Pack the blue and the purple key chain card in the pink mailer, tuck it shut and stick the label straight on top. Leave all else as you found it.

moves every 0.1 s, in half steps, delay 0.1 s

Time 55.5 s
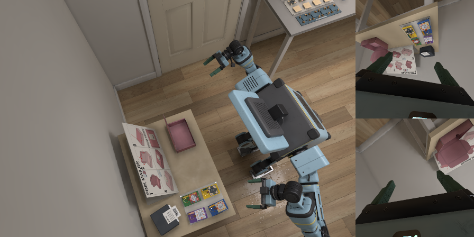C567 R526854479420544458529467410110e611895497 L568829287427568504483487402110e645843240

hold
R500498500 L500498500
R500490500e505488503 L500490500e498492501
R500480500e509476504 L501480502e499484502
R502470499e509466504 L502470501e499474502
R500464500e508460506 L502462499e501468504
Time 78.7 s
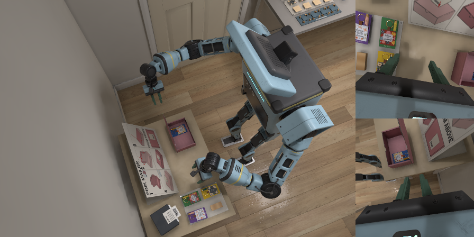C567 R453847420517587453406500465026e506813489 L507864312465593489469500595077e598831295

L534504400e557468450
L534504400500502500500
L532504401
L534506400501502502500
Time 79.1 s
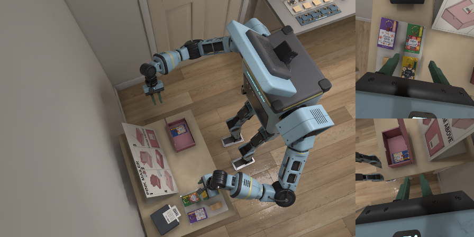C567 R453847420517587453406500465026e506813489 L514865290464593489470500595077e610825286

L532504403
L528502416
L521502437
L512502466
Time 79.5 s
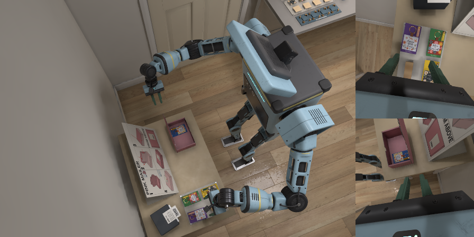C567 R453847420517587453406500465026e506813489 L520865272463592489470500595077e618819281

L505500488
hold
L500500500
hold
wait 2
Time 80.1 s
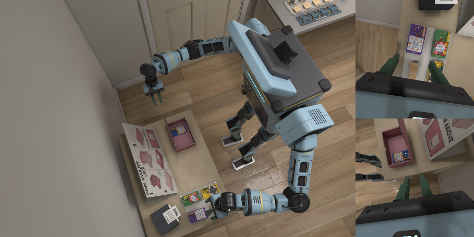C567 R453847420517587453406500465026e506813489 L521866271463592489470500595077e619819281

L484512496
L469524492
L453536487
R500500500 L446542483
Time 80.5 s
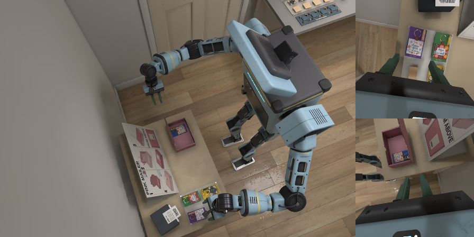C567 R453847420517587453406500465026e506813489 L515870269463592489470500595077e613821283

L450544484
L462540487
L473536493
L482532494
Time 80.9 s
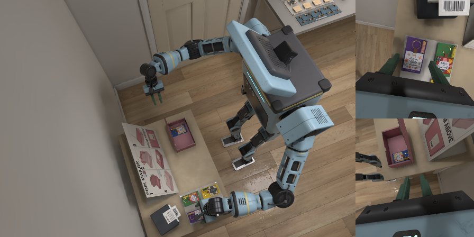C567 R453847420517587453406500465026e506813489 L506879266463592489470499595077e603824287

L489528497
L491520498
L496512499
L498504499
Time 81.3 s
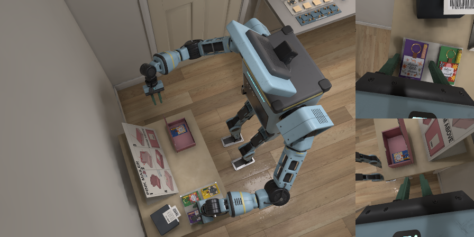C567 R453847420517587453406500465026e506813489 L505884266463592489470500595077e600826289

hold
hold
L500500500500500500493
hold
L500500500500500500493
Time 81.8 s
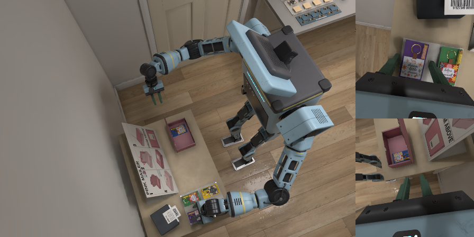C567 R453847420517587453406500465026e506813489 L504884265463592488470500595070e600826289

hold
L501500502500500500493
hold
L500500500500500500493
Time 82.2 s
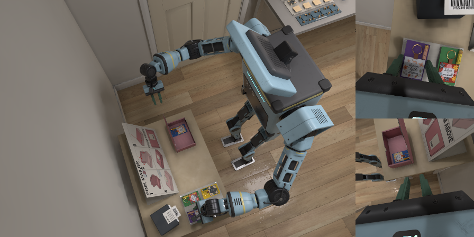C567 R453847420517587453406500465026e506813489 L504884266463592488470500595058e600826289

hold
hold
hold
L501478504
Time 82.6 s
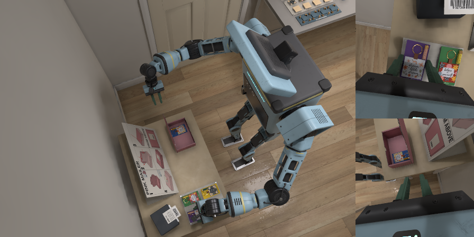C567 R453847420517587453406500465026e506813489 L504884266463592488470500595057e600826289

L501454510
L501434518
L503430528
L504438548500500500500
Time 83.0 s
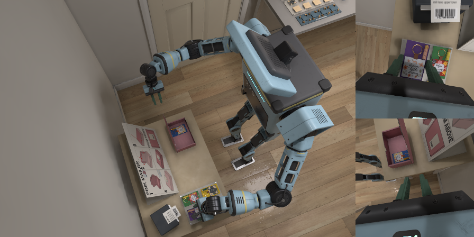C567 R453847420517587453406500465026e506813489 L505871270462592488470500595057e602823287

L506458571500498500500
L507476591
L509486603500498500500
L510490609
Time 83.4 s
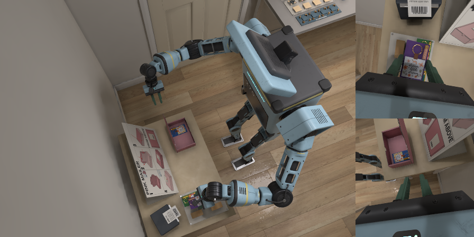C567 R453847420517587453406500465026e506813489 L506865288463592488469500595057e603826288

L511490611500498500500
L510490609e482522525
L508490610500498500500e477522531
L508490610e473524538
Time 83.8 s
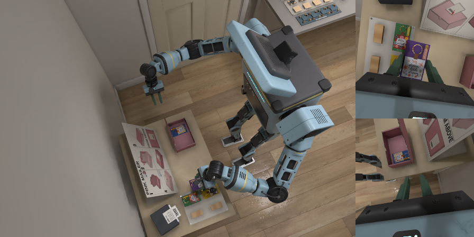C567 R453848420517587453406500465026e506813489 L508863312463592487468500595057e599831294

L509490611e470526543
L511492611500498500500
L510490609501498502500
L508490610
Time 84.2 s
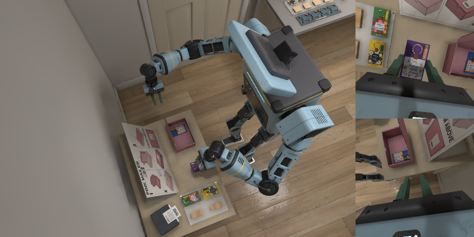C567 R453848420517587453406500465026e506813489 L510861336463592487467500594057e592836305

L510492607500498500500
L508492593
L506492571
L504496538502500499500
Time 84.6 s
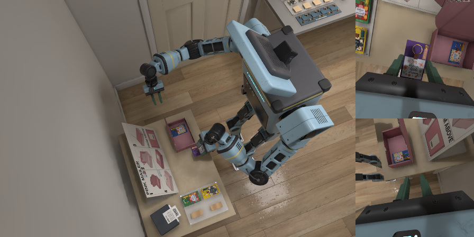C567 R453847420517587453406500465026e506813489 L511859355463592486466500594057e585840317

hold
hold
hold
hold
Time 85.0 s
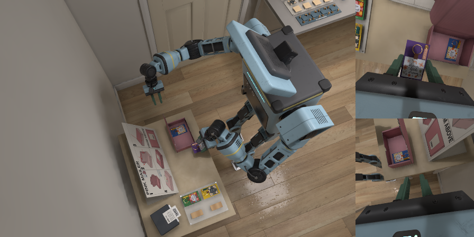C567 R453847420517587453406500465026e506813489 L511859357463592487466500594057e585841318

L477508516
L455516533
L432522549e450488544
L420526556e442482555
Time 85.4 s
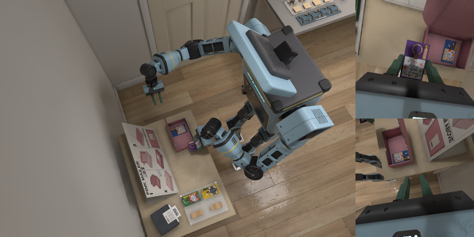C567 R453847420517587453406500465026e506813489 L503862363464592487466500594057e578839324

L416530559e442480563
L422534556501500502500
L444550540
L468566521
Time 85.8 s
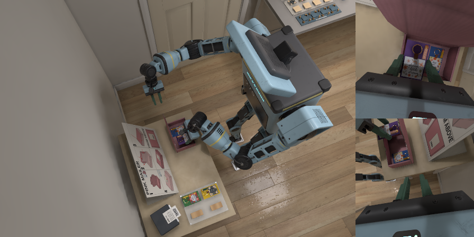C567 R453847420517587453406500465026e506813489 L487870374464592486465500594057e568836336

L487572505501500502500
L494566502
L498550501
L500530500
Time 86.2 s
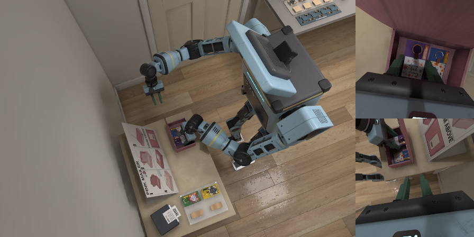C567 R453847420517587453406500465026e506813489 L485884374463592486465500594057e570838340

L500512500
L502504499500500500510
L502500499500500500507
hold
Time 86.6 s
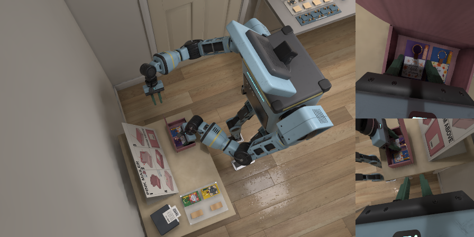C567 R453847420517587453406500465026e506813489 L485886374463592487465500594064e570838340

hold
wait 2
L500474500
L502448499
L503428497500504500500e486484479
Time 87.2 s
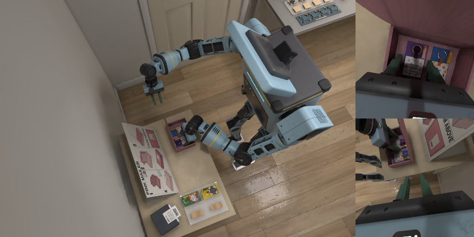C567 R453847420517587453406500465026e506813489 L485882374463592487465500594064e569837339

L506424492500512500500
L504432484500522500500
L504448476501532502462
L504460468501540502500
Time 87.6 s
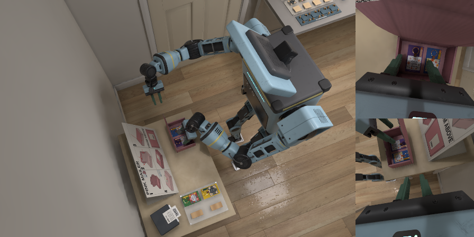C567 R453847420517587453406500465026e506813489 L486867372461592491476499597062e568834331

L505468465502544501500
L505470465502548501500
L505472465503548503500
L505470464503546503500
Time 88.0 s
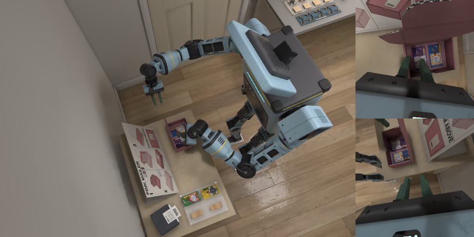C567 R453847420517587453406500465026e506813489 L488859365458591506510498599026e572832317

L507472463502546501500
L505472464502548501500
L502476462502548501500
L497478457501548504500
